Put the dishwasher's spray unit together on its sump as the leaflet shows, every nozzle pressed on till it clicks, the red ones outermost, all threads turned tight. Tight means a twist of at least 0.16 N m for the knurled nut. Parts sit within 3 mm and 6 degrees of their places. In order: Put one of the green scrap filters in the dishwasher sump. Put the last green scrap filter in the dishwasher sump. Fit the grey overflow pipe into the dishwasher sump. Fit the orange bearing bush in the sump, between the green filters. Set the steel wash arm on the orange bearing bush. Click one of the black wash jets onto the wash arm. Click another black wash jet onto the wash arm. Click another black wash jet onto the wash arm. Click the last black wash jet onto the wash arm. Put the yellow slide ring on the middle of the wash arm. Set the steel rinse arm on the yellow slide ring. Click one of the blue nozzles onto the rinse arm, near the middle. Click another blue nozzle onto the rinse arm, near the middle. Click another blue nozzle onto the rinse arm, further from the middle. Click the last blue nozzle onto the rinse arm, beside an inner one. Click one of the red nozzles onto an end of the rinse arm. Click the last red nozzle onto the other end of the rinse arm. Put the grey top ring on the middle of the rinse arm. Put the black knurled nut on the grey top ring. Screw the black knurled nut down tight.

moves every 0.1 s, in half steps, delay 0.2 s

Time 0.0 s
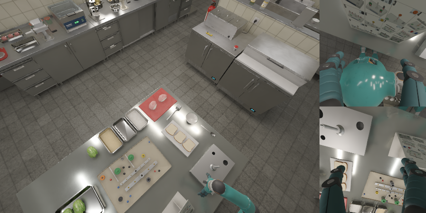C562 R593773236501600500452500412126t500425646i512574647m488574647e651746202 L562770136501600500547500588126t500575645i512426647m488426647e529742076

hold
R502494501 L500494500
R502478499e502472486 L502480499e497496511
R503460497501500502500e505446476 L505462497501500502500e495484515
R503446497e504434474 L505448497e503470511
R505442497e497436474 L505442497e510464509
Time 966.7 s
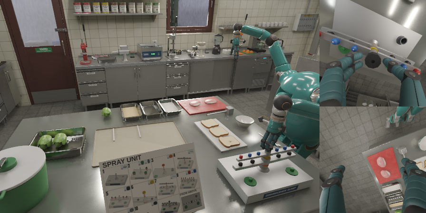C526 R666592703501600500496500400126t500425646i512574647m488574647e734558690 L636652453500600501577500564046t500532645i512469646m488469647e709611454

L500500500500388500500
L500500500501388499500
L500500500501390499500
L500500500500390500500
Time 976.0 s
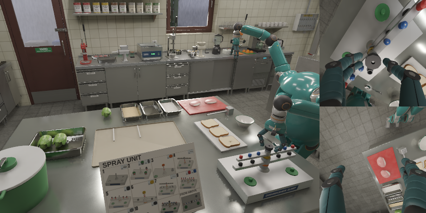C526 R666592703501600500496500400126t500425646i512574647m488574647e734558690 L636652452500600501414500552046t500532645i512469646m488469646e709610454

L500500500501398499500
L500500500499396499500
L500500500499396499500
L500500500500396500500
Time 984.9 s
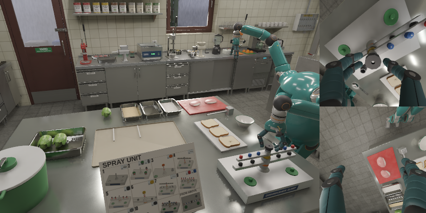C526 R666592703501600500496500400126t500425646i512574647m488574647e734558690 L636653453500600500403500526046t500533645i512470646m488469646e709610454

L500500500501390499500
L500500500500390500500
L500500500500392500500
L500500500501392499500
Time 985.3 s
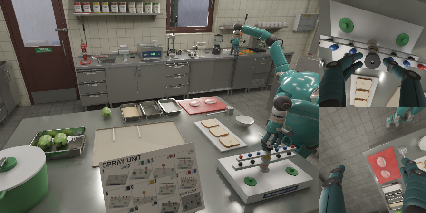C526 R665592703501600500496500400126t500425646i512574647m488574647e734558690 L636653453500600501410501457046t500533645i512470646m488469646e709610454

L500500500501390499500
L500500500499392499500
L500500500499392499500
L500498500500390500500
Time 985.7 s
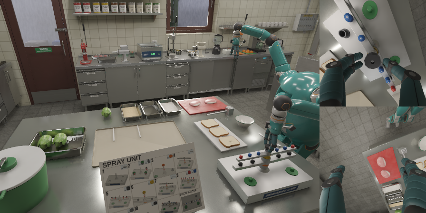C526 R665592703501600500496500400126t500425646i512574647m488574647e734558690 L636653453500600501479501402046t500533645i512470646m488469646e709610454

L500500500500390500500
L500500500500392500500e503492500
L500500500501392499500
L500498500500398500500
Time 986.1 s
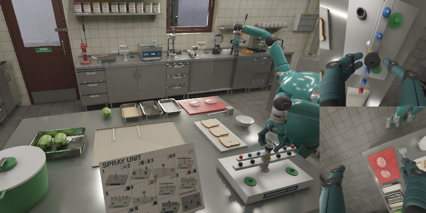C526 R666592703501600500496500400126t500425646i512574647m488574647e734558690 L636653453500600500556500417046t500533645i512470646m488469646e709610454

L500500500500436500500
L501500499500476500500
hold
L500500500
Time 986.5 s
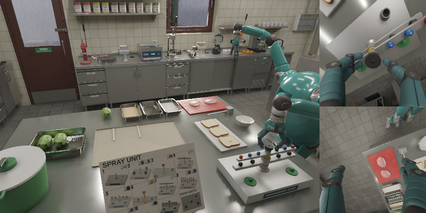C526 R665592703501600500496500400126t500425646i512574647m488574647e734558690 L636652453500600500592500461046t500533645i512470646m488469646e709609454

Lt500496500i500504500m500504500
Lt500495500i500505500m500505500
L500502500t500495500
Lt500495500i500505500m500505500
Lt500495500i500505500m500505500
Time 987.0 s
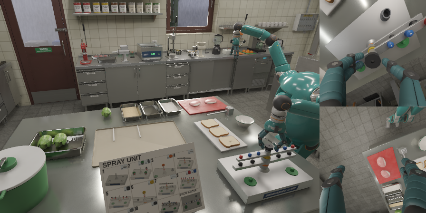C526 R665592703501600500496500400126t500425646i512574647m488574647e734558690 L636652453500600500593500463039t500529645i512473646m488472646e709609454

Lt500495500i500505500
Lt500501500i500505500m500504500
Lt500501500i500499500m500505500
Lt500493498i500505499m500504499
Lt500480493i500513496m500512496
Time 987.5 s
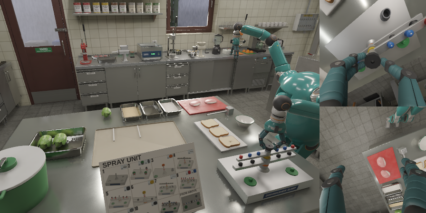C526 R666592703501600500496500400126t500425646i512574647m488574647e734558690 L636653453500600500593500463032t500526646i512477647m488477647e709609454

Lt500475490i500517494m500515494
Lt500477491
Li500517494m500516494
Lm500516495
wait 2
L500498500500508500500
L500498500500544500500
L500498500500582500500t500477491i500518494m500517494
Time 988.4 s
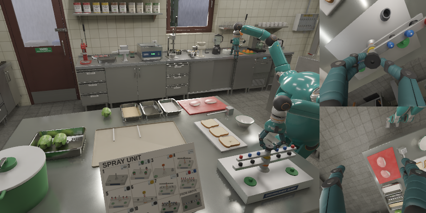C526 R666592703501600500496500400126t500425646i512574647m488574647e734558690 L636653453500600500593500463027t500523645i512479646m488478646e709609454

L499498499500602500500t500474489i500519493m500519493
L496500496500602503500t500471487i500521492m500522492
L499500501500566500500t500471486i500525490
L504500504500526500500i500527489m500517493
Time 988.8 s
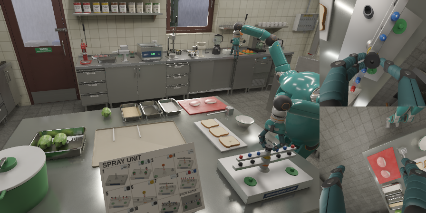C526 R665592703501600500496500400126t500425646i512574647m488574647e734558690 L636653452500600500557500418026t500522645i512477647m488481646e709610454

Li500528489
hold
Lt500477491i500522493m500513495
Lt500492498i500508499m500504499
Lt500501500i500499500m500499500
Lt500502500i500498500m500498500
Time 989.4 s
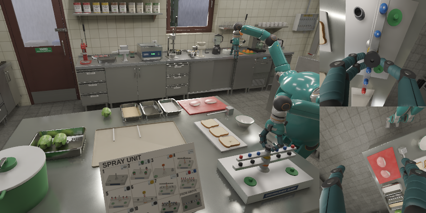C526 R665592703501600500496500400126t500425646i512574647m488574647e734558690 L636653452499600500541501409026t500522645i512476647m488482646e709610454

Lt500503500i500497500m500497500
Lt500503500i500496500m500497500
Lt500509500i500493500m500488500
Lt500509500m500487500
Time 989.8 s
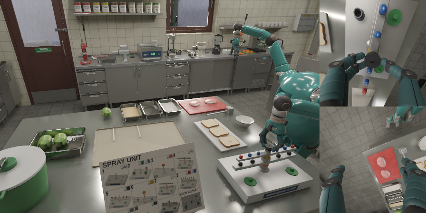C526 R665592703501600500496500400126t500425646i512574647m488574647e734558690 L636653452499600500540501408032t500526645i512474647m488479646e709610454

Lt500505500
L500500500i500499499m500496500
hold
Lm500501500
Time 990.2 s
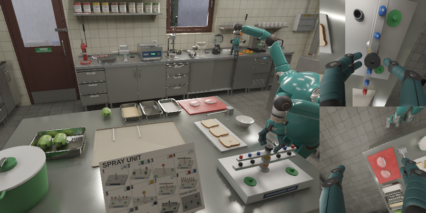C526 R666592703501600500496500400126t500425646i512574647m488574647e734558690 L637653453500600500539501408049t500534645i512468647m488467646e710610454

Lm500501500
Lm500501500
hold
L500496500t500505500i500495500m500496500
L500472500t500513500i500487500m500488500
L502444504t500520500i500480500m500480500
L502422524
L506414546e488462513
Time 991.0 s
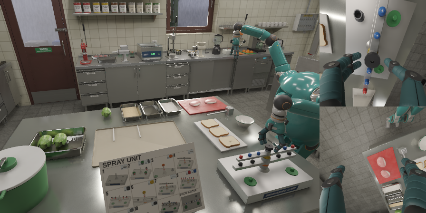C526 R665592703501600500496500400126t500425646i512574647m488574647e734558690 L637650453500600501539500408057t500538645i512464646m488464647e709609454

L508416568499500499500e491452516
L512424579e494452516
L513436586e496454516
L515448587e496458516
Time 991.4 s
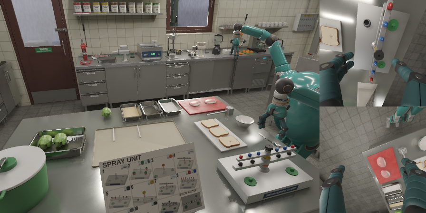C526 R666592703501600500496500400126t500425646i512574647m488574647e734558690 L637633462500600500539500408089t500554645i512448646m488447647e707601457

L514462573e496468513
L512482555e495484509
L505494530e500494503
L502498510
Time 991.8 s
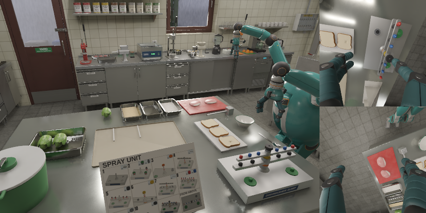C526 R666592703501600500496500400126t500425646i512574647m488574647e734558690 L640621479500600500540500408089t500554645i512448646m488447646e706593460

hold
hold
L500500500
hold
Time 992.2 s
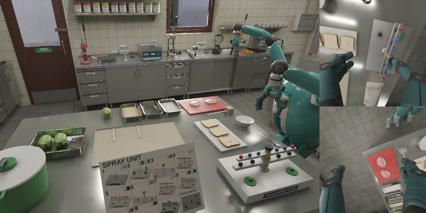C526 R665592703501600500496500400126t500425646i512574647m488574647e734558690 L641621483500600500540500408089t500554645i512448646m488447646e706592461

hold
hold
hold
hold
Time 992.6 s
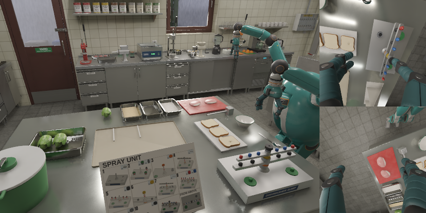C526 R665592703501600500496500400126t500425646i512574647m488574647e734558690 L641620483500600501540500408089t500554645i512448646m488447646e706592461

hold
hold
hold
hold
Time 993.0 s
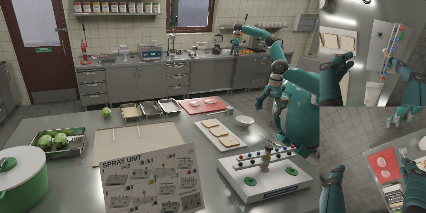C526 R666592703501600500496500400126t500425646i512574647m488574647e734558690 L641620483500600501539500408089t500554645i512448646m488447646e706592461

done
